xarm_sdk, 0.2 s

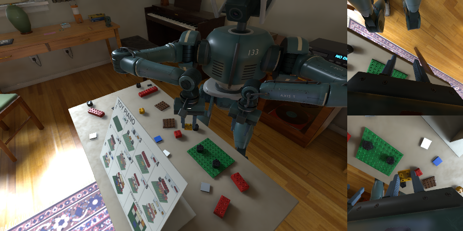R 366 -130 135, 0 -1 -100, 23 -97 1, 31. L 279 75 76, 0 1 -100, 30 95 1, 45. Base. Camera 855 -11 633, -70 -26 -66, -32 95 -4
right.set_servo_cartesian([366.2, -129.9, 134.6, 179.5, 0.3, 13.1])
right.set_gripper_position(237)
left.set_servo_cartesian([278.5, 75.1, 76.2, 179.7, -0.1, 162.5])
left.set_gripper_position(350)
base.move(0.0, 0.0, 0.0)

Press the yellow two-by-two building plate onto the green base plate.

right.set_servo_cartesian([389.6, -75.4, 127.6, 179.8, -0.3, 27.6])
right.set_gripper_position(134)
left.set_servo_cartesian([278.5, 75.0, 76.3, 179.7, -0.1, 162.5])
